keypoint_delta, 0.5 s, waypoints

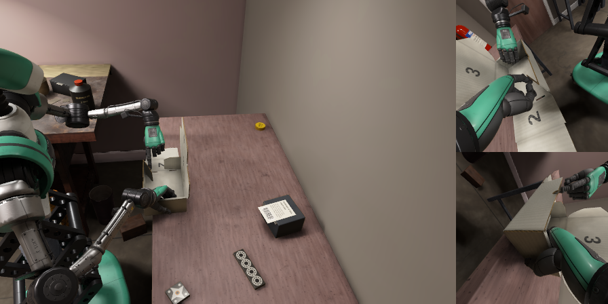R -168 926 794, 55 83 5, -18 6 98, 3, tips 16 37 124, 21 55 123, 5 56 123, -12 55 121, -28 58 109. L -268 884 1042, 0 100 3, -26 -3 97, 0, tips 32 -78 94, 28 -110 121, 5 -40 64, -10 -38 59, -22 -37 54. Base. Camera 1805, 4 63 78, 100 -6 0

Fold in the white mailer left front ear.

R502511500495503500497503491t505538479i499485493m500492497r500497499l501500500 L490502488499501499499501499t500500500i501498499m500500500r500500500l501500501 B500500500
